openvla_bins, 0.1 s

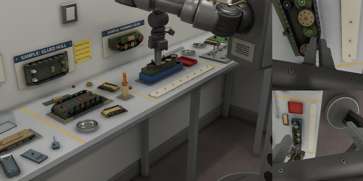R 429 -587 1698, 2 91 42, 92 15 -37, 110. L 104 -136 1704, 2 91 42, 41 38 -83, 7. Base. Camera 694, -2 -91 -42

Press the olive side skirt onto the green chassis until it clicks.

128 128 128 128 128 128 255 128 124 126 128 128 128 20 128 128 128
